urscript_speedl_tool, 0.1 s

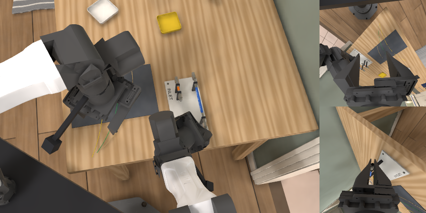R 126 852 216, 51 61 61, -70 71 -12, 8. L -139 659 195, 3 100 3, -88 1 48, 75. Camera 912, -1 94 33, 100 1 0

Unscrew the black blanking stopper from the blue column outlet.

speedl(in_tool([0.000, -0.003, -0.001, 1.15, 0.04, -0.68]), a=5) # right
rq_move(244) # right
speedl(in_tool([0.000, 0.000, 0.000, 0.00, 0.00, 0.00]), a=5) # left
rq_move(0) # left
